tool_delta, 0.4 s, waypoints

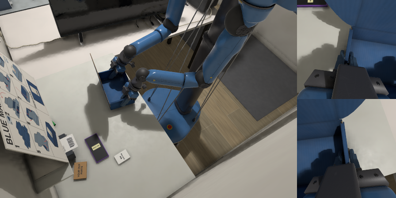R -127 1052 800, -52 85 -13, -42 -12 90, 22. L -37 1033 591, -45 84 -29, -40 10 91, 17. Base. Camera 1877, 9 85 52, 99 -11 0

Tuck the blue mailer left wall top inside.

R497500505499501500500 L490500517503499502496 B500500500
